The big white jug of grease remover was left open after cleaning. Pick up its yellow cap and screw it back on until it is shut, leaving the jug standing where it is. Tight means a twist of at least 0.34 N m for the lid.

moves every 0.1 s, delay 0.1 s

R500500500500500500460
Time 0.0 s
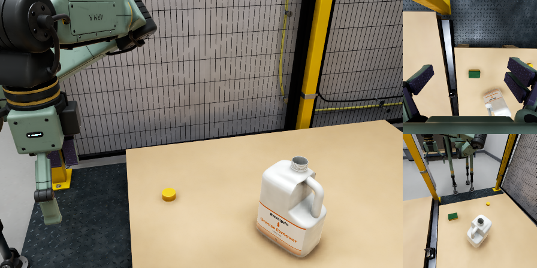C531 R450586349500600500477500597120e463544436

R501502506500498500460
R502506515500494500460
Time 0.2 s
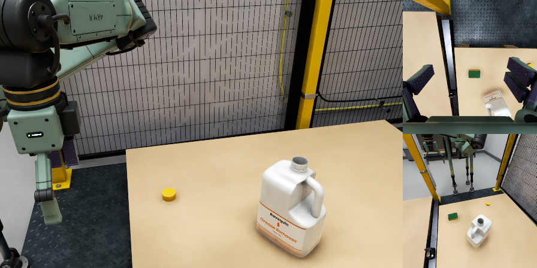C531 R450586349500600500477500597117e463544436

R505511526500489500460
R507515534500485500465
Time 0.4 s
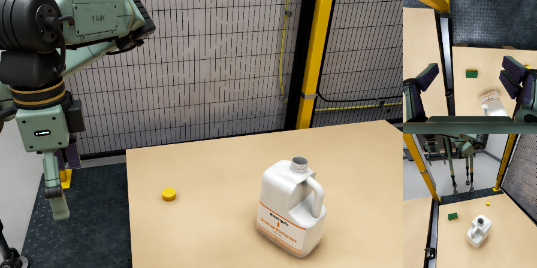C531 R450587353500600500472500596103e462545439

R508519541500480500500
R508520546501474500500
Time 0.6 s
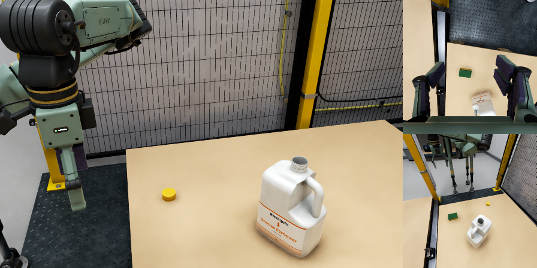C531 R452591361500600500461500592085e459548447

R509522550501470500500
R509522550500467500500
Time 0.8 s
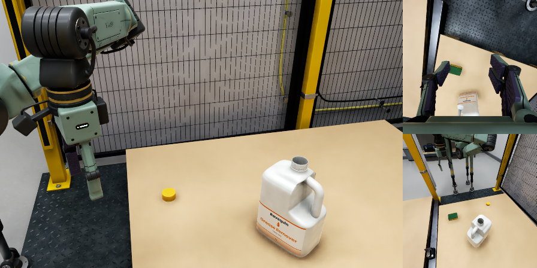C531 R454595371500600500443500582072e453550457

R509523549500465500500
R509523550501463500500
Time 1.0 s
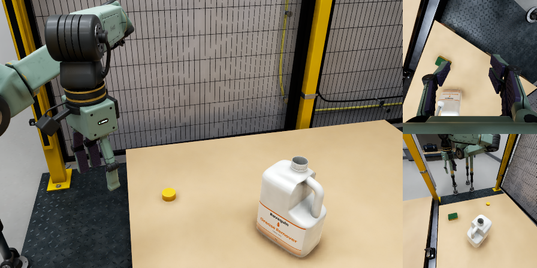C531 R456601384500600499420501561072e440555472

R508523549501462501500
R509524550500459500500
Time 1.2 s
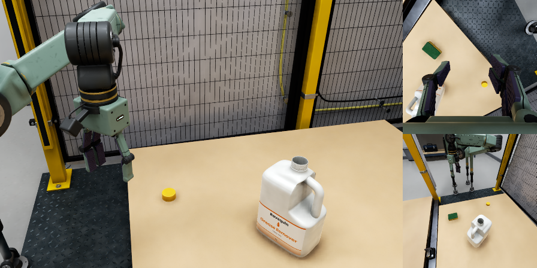C531 R458605391500600500410500543072e435556475

R509524548501459500500
R509524548501458500500
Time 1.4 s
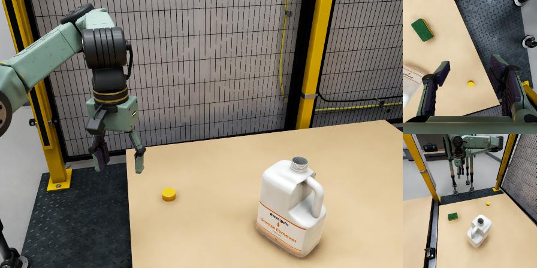C531 R460611404500600500400500507072e420559485

R509525548501458500500
R509526548501457499500
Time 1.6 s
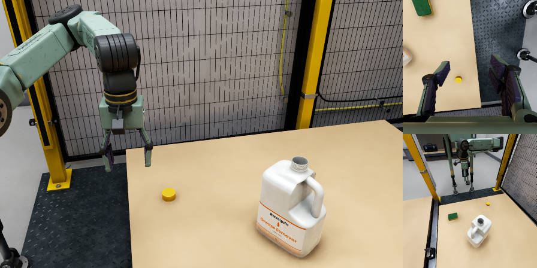C531 R462615412499600500401499484072e415559486

R509527547501458500500
R509527547500458500500
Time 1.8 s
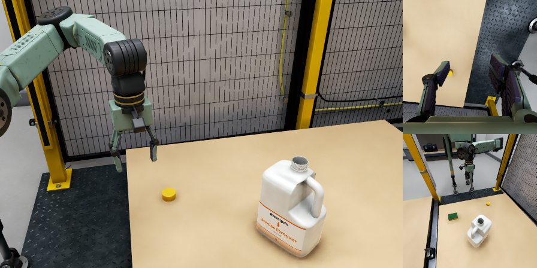C531 R463621421500600500411500455072e406561489

R509528546500458499500
R508529545501459499500
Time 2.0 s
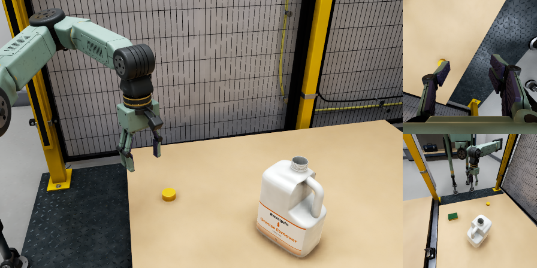C531 R465627431499600499428499430072e399562491

R508531545501461500500
R508532544501463500500
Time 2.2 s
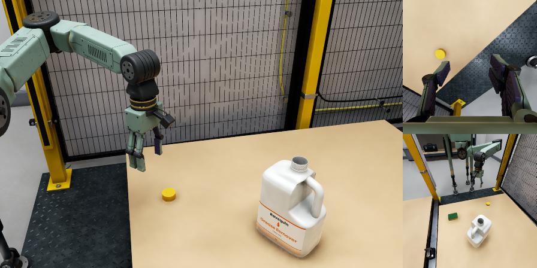C531 R468635443499600499458499409072e392565492

R508534542501465500500
R508536541501467499500
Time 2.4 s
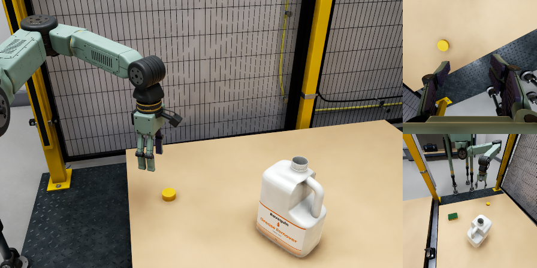C531 R469640450499600500477499403072e390567492

R508538539501470499500
R508541537501473500500
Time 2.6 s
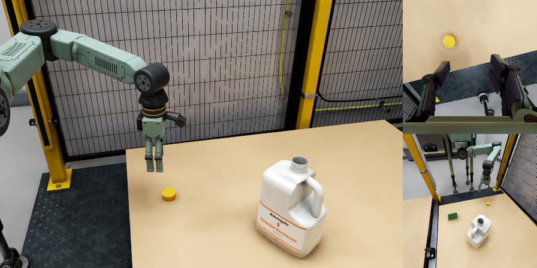C531 R470648458500600500500500400072e389570493

R507544532500478500500
R506546528501483499500
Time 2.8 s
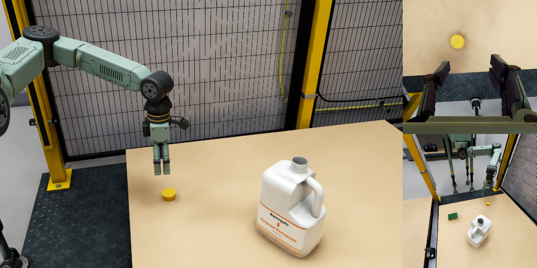C531 R472659467499600499522499402072e388577493

R505545522501490499500
R504542515e505527499
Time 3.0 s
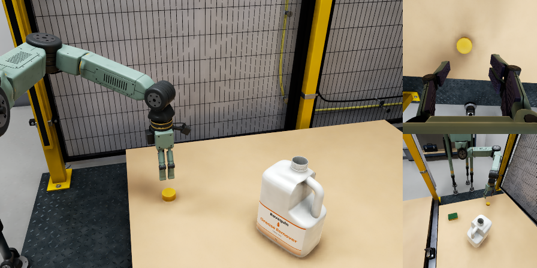C531 R473666472499600500530500405072e388579493

R503535508
R502526503
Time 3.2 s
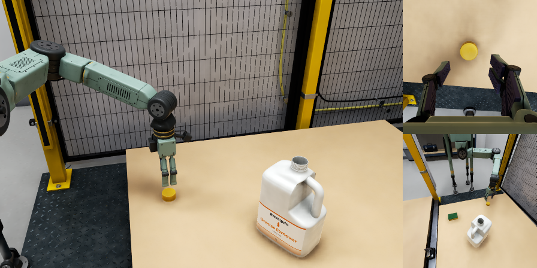C531 R473675474499600500531500405072e389585493

R501516501
hold
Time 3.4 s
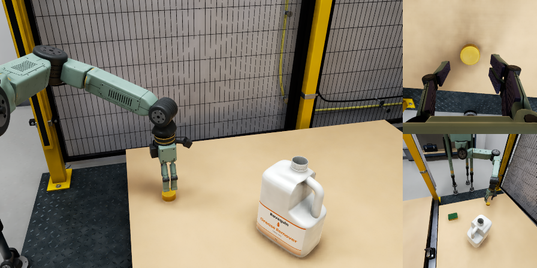C531 R473680475500600500531500405072e390588493

hold
hold
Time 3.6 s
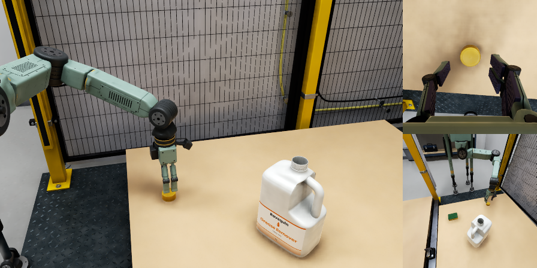C531 R474680475500600500531500405072e390589493

R501501500
R501509500
R501518500
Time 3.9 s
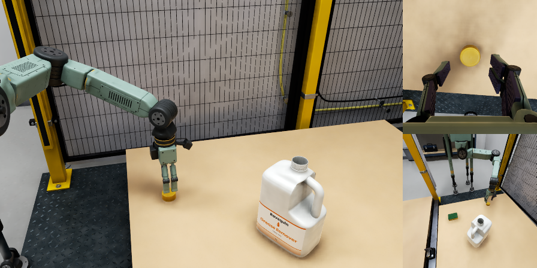C531 R474680475500600500531500405072e390589493

R501523500
R501524500500499500490
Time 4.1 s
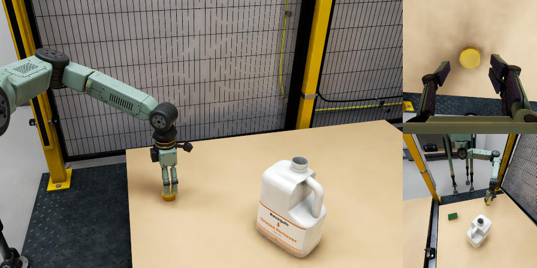C531 R474684475500600500531500405072e391591493

R501519500
R500513500500500500460
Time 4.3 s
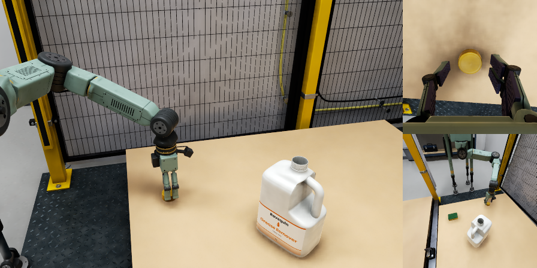C531 R474689475500600500531500405071e392594492

R500507500
hold
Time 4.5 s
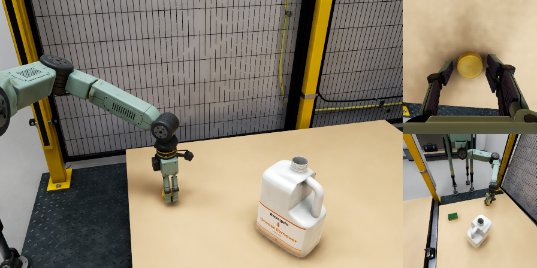C531 R474692475499600500531500405057e393596492

hold
hold
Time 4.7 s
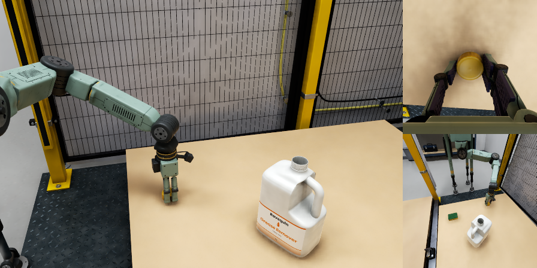C531 R474693475499600500531500405046e393596492

hold
hold
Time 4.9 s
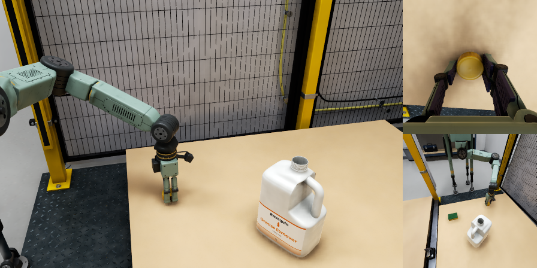C531 R474693475500600500531500405046e393596492

hold
R501493499
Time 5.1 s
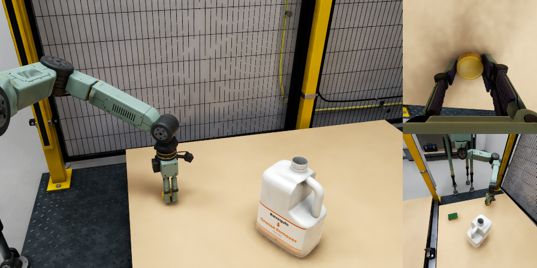C531 R474693475500600500531500405046e393596492

R502486499
R505475498500497500500
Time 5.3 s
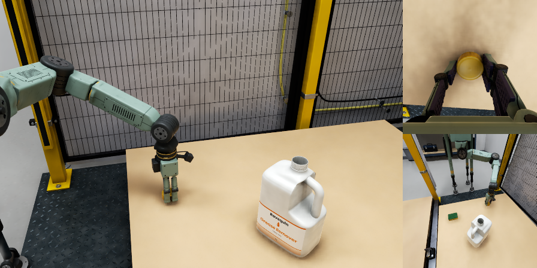C531 R474692475500600500531500405046e393595492

R510467495500494500500
R518458492500488501500
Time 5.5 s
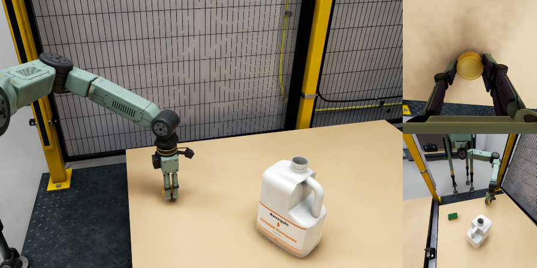C531 R475687474500600500532500405046e393593492

R525455488499482501500
R530455487499478501500
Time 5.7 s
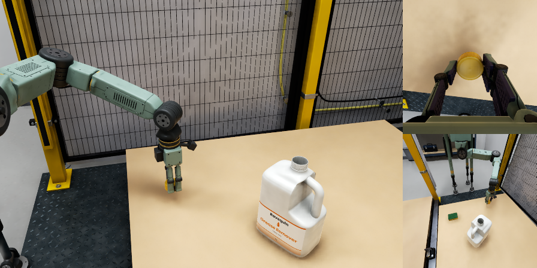C531 R479678473500600500540500408046e395589493

R533457485499475501500
R537459483499472502500
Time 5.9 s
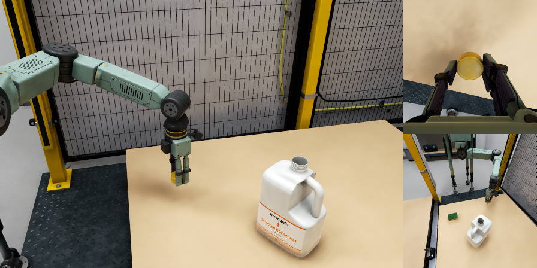C531 R485669470499600499554500416046e400585492

R538462483499470501500e536488493
R540464482499469501500
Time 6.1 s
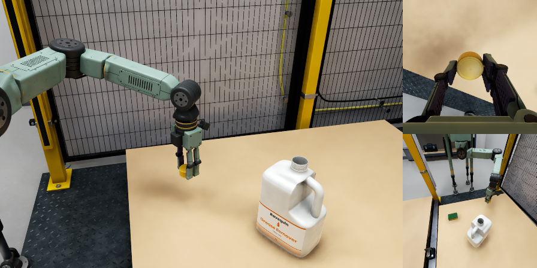C531 R492660467498600498569500428046e407582491

R540465482499468501500
R543465481499466501500
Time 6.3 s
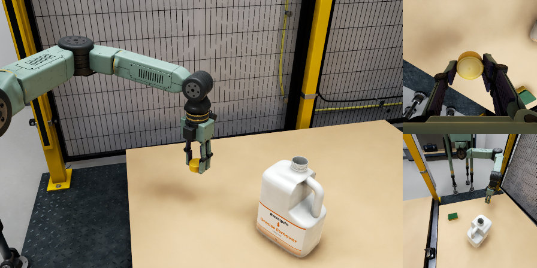C531 R502651462498600497587500450046e419578487

R543467481498465500500
R544469481498465499500
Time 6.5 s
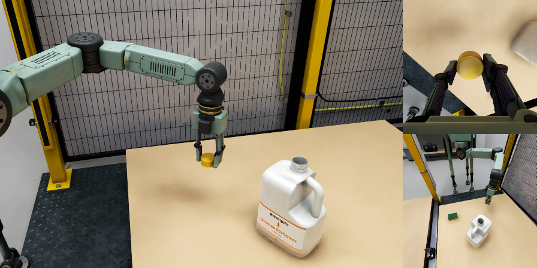C531 R509645459498600496594501467046e423576486

R545470480499465499500
R546471479499467500500
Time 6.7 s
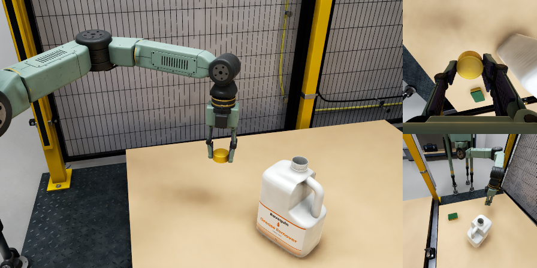C531 R520637454500600493600500498046e435572479

R547473479499468499500
R548474479499469499500
